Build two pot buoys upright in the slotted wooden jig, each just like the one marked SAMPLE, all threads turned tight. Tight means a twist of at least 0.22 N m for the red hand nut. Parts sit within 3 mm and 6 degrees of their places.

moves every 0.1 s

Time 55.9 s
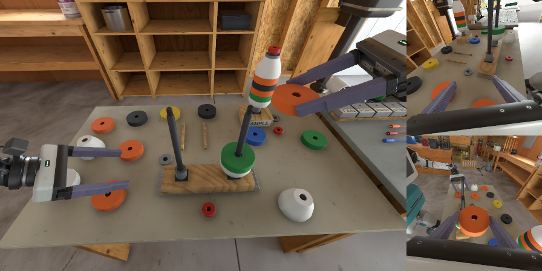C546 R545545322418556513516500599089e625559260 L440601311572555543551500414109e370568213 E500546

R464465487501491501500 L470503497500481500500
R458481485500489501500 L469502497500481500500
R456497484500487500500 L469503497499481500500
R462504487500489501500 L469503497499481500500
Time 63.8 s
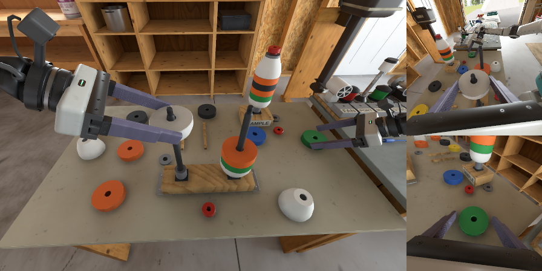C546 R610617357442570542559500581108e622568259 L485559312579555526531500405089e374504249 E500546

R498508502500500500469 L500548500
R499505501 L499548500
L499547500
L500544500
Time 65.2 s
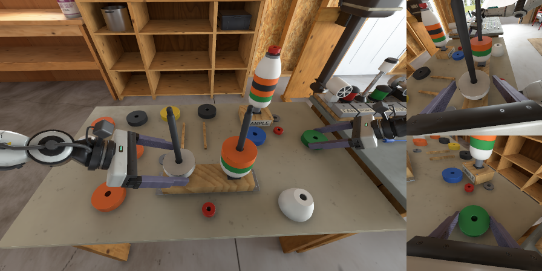C546 R610619358442570542559500581089e621569260 L485595312579555526531500405110e375520262 E500546

R500489500 L491494498
R498475500 L481488495
R492463501 L471484493500499500500
R484458503 L463484495500498500500
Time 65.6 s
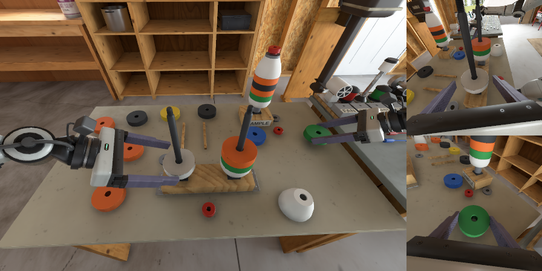C546 R608610358442570542559500581089e623566259 L477590310579555526532500405110e369521252 E500546

R472461505e501496502 L457492502500495500500
R461465508e498499504 L453501509499492500500
R456471509 L451507514499491500500
R455472509 L451510515500490501500
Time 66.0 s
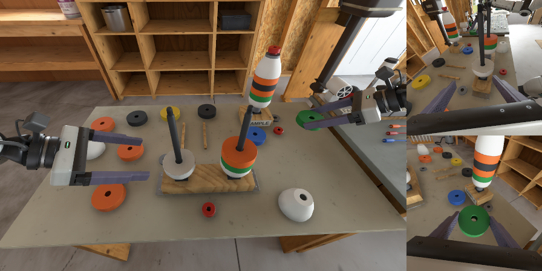C546 R593594361442570542559500581089e623564260 L457589313576555534541500409110e363534231 E500546

R454472509 L451511517500489501500e500539469
R455472508 L452512519499488500500e502527476
R455472504 L456514523499486500500
R455472500 L463516526500484501500
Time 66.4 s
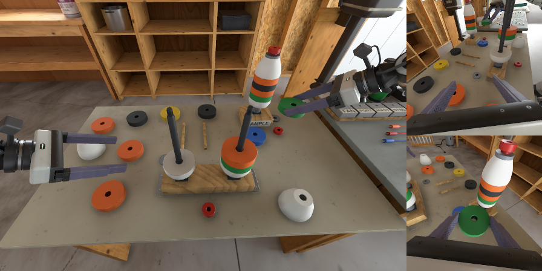C546 R573582364442570542559500581089e620563266 L437595321569555547557499418110e363547220 E500546

R454472495 L473517528500482501500
R455472491 L482517529500482501500
R459474488 L490515528500483501500
R462476485 L496513525500485501500
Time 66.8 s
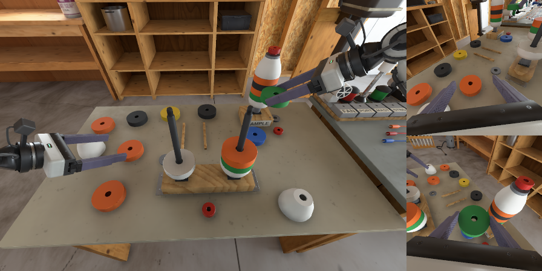C546 R554570361442570543559499581089e617561271 L428602333554556563576500435110e362541226 E500546

R467480484 L501509518501489500500e502473529
R474483486 L503506511501493499500e502487520
R477485486 L503505508500495500500
R476485484 L503503507500496500500
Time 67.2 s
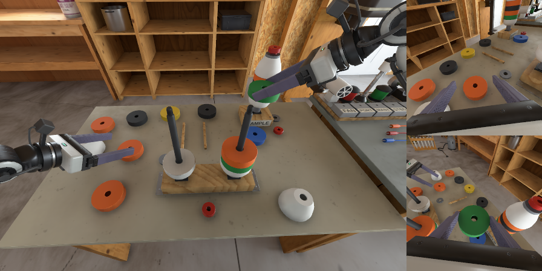C546 R541562354442570543559500581089e614559275 L429605339546556569583500445110e363533235 E500546

R470482478 L500502505500497500500
R465478472 L499500502
R464477469e486494515
R464477468e484490517
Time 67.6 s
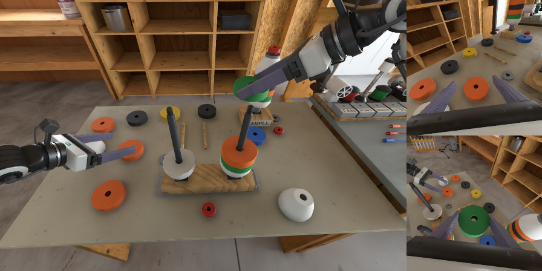C546 R527553343442570543559499581089e610556280 L429605340544556570585500447110e363534236 E500546

R464477467e483485518 L500500500
R464477466e481484519
R464478467
R463480468499500500500
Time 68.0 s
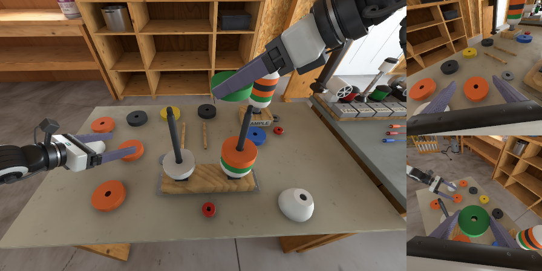C546 R511543328442570543559499581089e602549288 L429605340544556570585500447110e363534236 E500546

R459485470499502500500
R456491474500503500500
R455498479500504501500
R458503484500505501500
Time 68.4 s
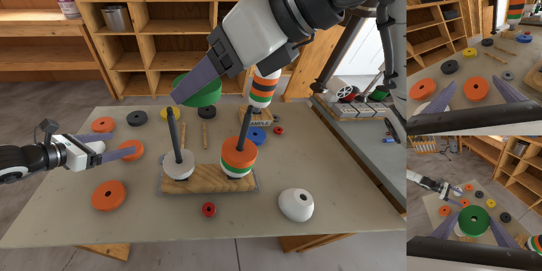C546 R493539317444570545563500578089e587540297 L429605340544556570585500447110e363534236 E500546

R466504488500505501500
R476503492500503500500
R488502496500501500500
hold
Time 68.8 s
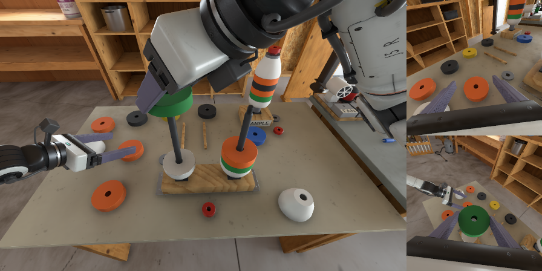C546 R482540313447570548567500575089e576536300 L429605340544556570585500447110e363534236 E500546

hold
hold
R499506500
R499513499
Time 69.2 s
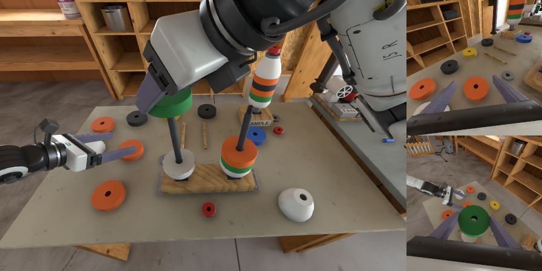C546 R482541313447570548566500575089e576537300 L429605340544556570585500447110e363534236 E500546

R500518499
R500520500
R500523500
R500529500
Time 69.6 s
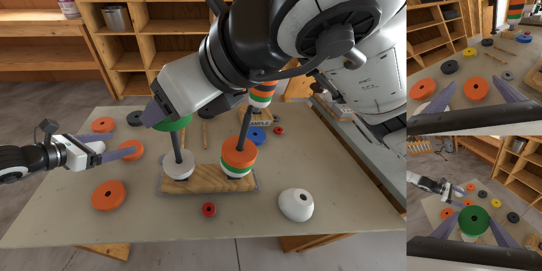C546 R482550312446570548566500575089e578543299 L429605340544556570585500447110e363534236 E500546

R500537500
R500543500
R500547500
R501547500
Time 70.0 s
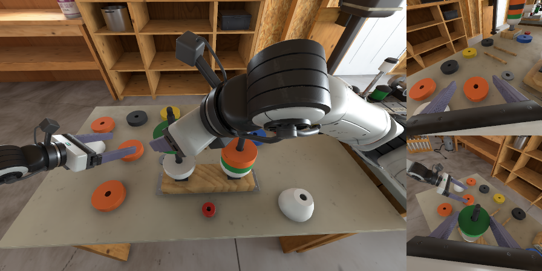C546 R481568313446570548566500575089e583555296 L429605340544556570585500447110e363534236 E500546

R500545500
R500540500
R500531500
R501521500500500500521
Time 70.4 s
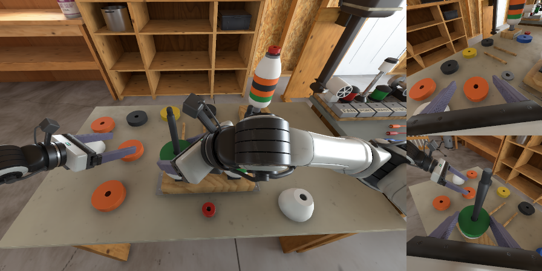C546 R481586313446570548566500575089e587566291 L429605340544556570585500447110e363534236 E500546

R500510500
R500503500
hold
hold
hold
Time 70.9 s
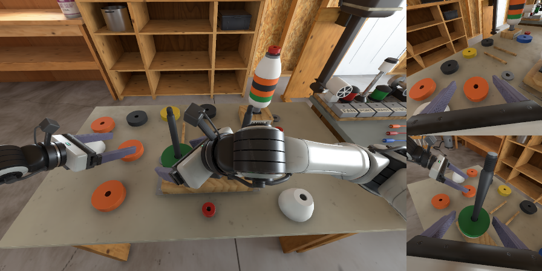C546 R482588313446570548566500575110e588567290 L429605340544556570585500447110e363534236 E500546

R506492494e500500499 L500490500e500493499
R513482489e507493500 L500479501499500500500
R518472487e510484503 L500469502498501502500
R518464488e508477506 L500468501496502503500
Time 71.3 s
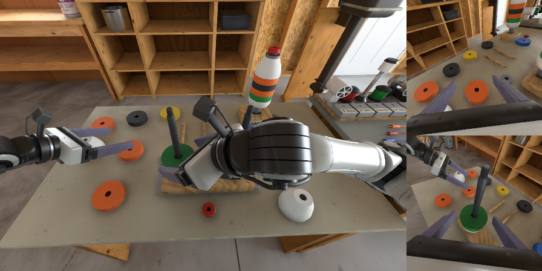C546 R486581309446569548566500575110e590564290 L429598341544557569585500447110e363530235 E500546

R513457496500501500500 L501478501493505504500
R507451505501501501500 L502493501490507506500
R504449511501501501500 L502513502489507508500
R503449515501501501500 L502530502490506507500
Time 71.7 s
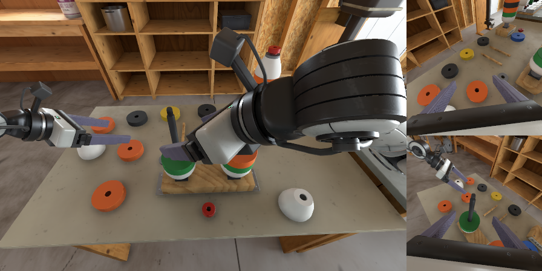C546 R491561310446568549567500574110e590552294 L430594341543570557580500439110e366520242 E500546

R503452521501501501500 L501533502493505505500
R504455527502502502500 L500527501496504504500
R505462535503502503500 L500515500
R507469543503502504500 L500505500499500501500
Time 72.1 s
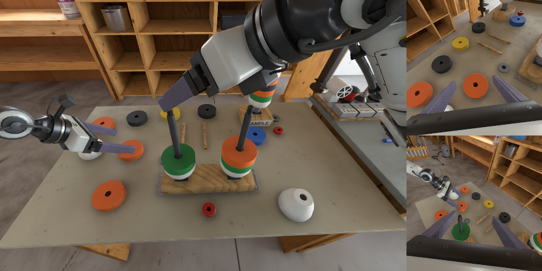C546 R492543319446566552569500573110e589542296 L430605342542576549576500435110e370518251 E500546

R509477549504503504500
R509484551504504504500 L500500500500500500500
R509490552504504504500
R509494553505504504500 L500500500
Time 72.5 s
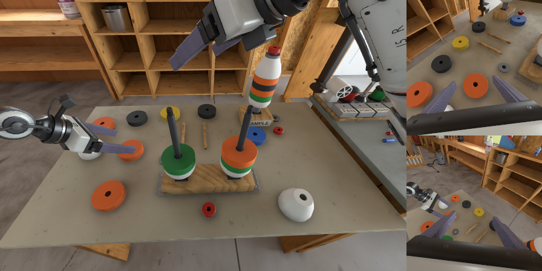C546 R496533343444560557572501569110e590541295 L430606342542577549576500435110e370518251 E500546

R509499553505504504500
R509504553505503504500
R509510551505503503500
R508517549504503503500
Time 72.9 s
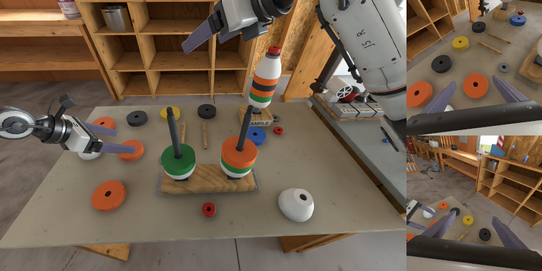C546 R500535366444553564575500566110e590545295 L430606342542577549576500435110e370518251 E500546

R507526545504503503500
R507533541504503503500
R506539535504503503500
R505543529503502502500
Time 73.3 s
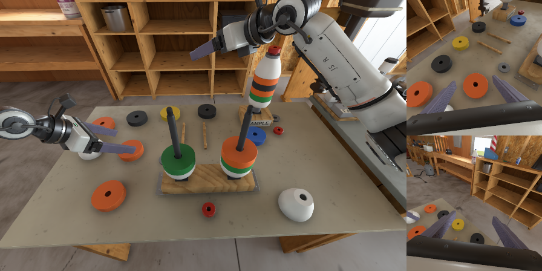C546 R503548384445548568578500563110e588553294 L430606342542577549576500435110e370518251 E500546

R504547524502502502500
R503548520502502502500
R502550516
R502551513501501501500
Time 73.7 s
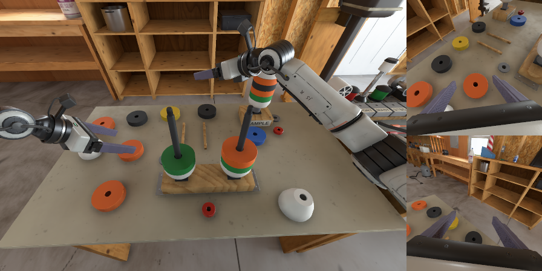C546 R505569394445545571579500561110e587564291 L430606342542577549576500435110e370518251 E500546

R502551511501501501500
R502551509
R502550508501501500500
R501548507
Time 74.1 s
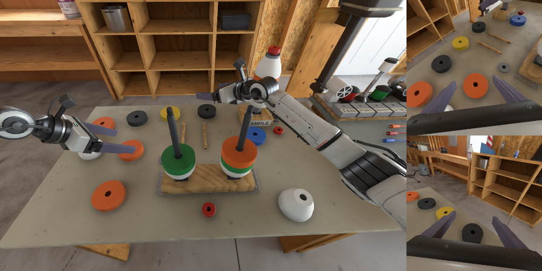C546 R505592398446544572580500560110e584573288 L430606342542577549576500435110e370518251 E500546

R501540506
R501530504501500500500
R500516502
R501506501
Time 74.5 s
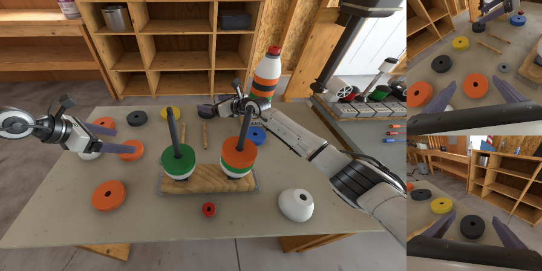C546 R506605400446543572580500560110e581577287 L430606342542577549576500435110e370518251 E500546

R501500501500501500500
hold
hold
L501509502
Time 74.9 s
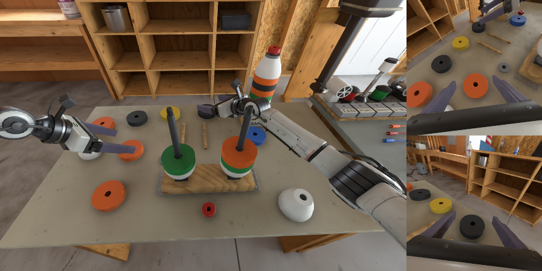C546 R506605400446543573580500560110e581577287 L430606342542577549576500435110e370518251 E500546

L503518503
R500500500 L504523504
L503524505
L503521504
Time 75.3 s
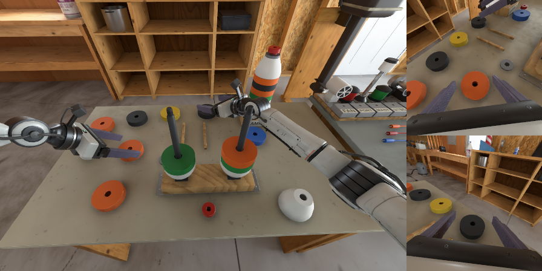C546 R506605400446543573580500560110e581577287 L432615343542577549576500435110e372520258 E500546

L502516503
L501508501
hold
hold
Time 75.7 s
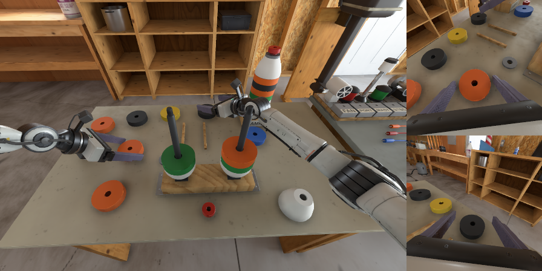C546 R506605400446543573580500560110e581577287 L432619344542576549576500435110e373521261 E500546

L500500500500500500467
hold
hold
hold
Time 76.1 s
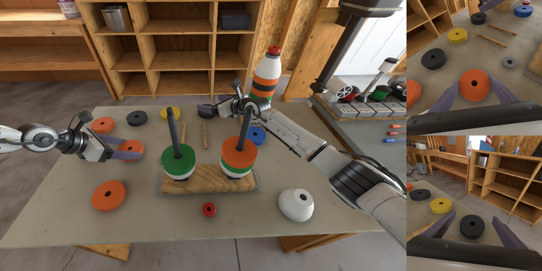C546 R506605400446543573580500560110e581577287 L432619344542577549576500435089e373521261 E500546

hold
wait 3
L500489500
L500476500
L498464497500502500500e491495479
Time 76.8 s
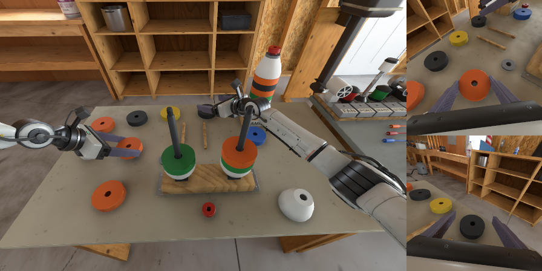C546 R506605400446543573580500560110e581577287 L432614344542576549576500435088e373519258 E500546

L495457494500504500500e486501470
L492453490500507500500e485507467
L489452486500509500500
L488452483500511500500
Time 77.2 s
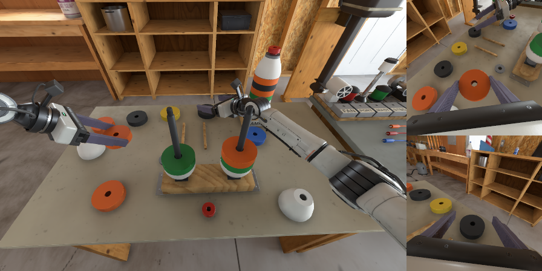C546 R506605400446543573580500560110e581577287 L428595340546576545570500428088e367521244 E500546

L489453481499513500500
L496453480499513500500
L506452481500513500500
L516454482500513500500
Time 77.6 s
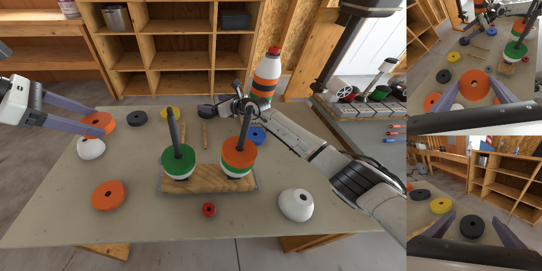C546 R506605400446543573580500560110e581577287 L427574331554576536555501416088e365523237 E500546

L525457484499512500500
L532461485499511500500e507480511
L537464487500510500500
L540467488500510499500
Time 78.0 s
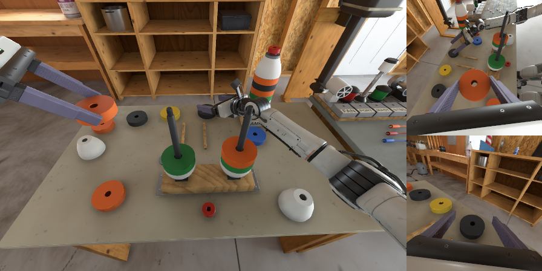C546 R506605400446543573580500560110e581577287 L440556325558577526540500408088e367514241 E500546

L541467488500509499500
L541468488500509499500
L542470488500509499500
L545478487500511499500
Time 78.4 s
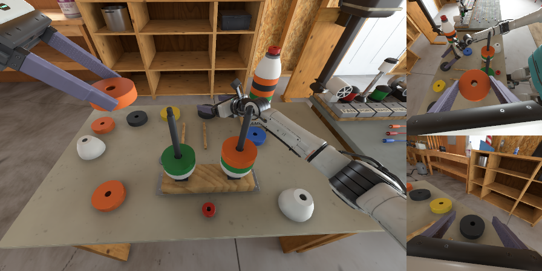C546 R506605400446543573580500560110e581577287 L458542320562577517527500404088e374502247 E500546

L548487486500512500500
L547496486500513499500e519486522
L544502486500512499500e518492523
L535504489500510499500
